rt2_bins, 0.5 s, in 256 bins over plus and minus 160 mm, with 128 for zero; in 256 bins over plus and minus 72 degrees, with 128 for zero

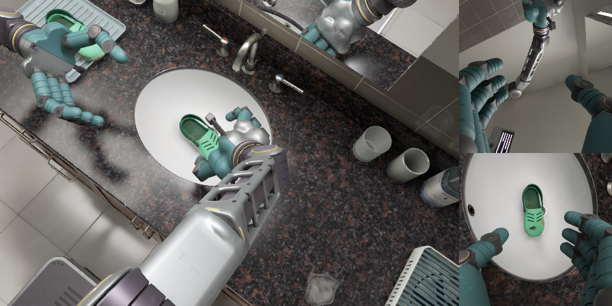R 849 -90 913, 28 44 -85, 96 -19 21, 111, tips 0 -71 232, 37 68 234, 0 68 234, -37 68 235. L 716 165 1130, -1 -97 23, 92 8 38, 124, tips 0 78 232, 37 -75 235, 0 -75 234, -37 -75 235. Camera 484 -267 1911, 33 13 -93, 58 -81 9

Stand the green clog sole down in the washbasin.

0 121 120 152 128 128 128 114 128 128 128 128 128 128 128 128 128 128 128 128 128 128 128 128 128 128 97 128 128 128 128 128 128 128 128 128 128 128 128
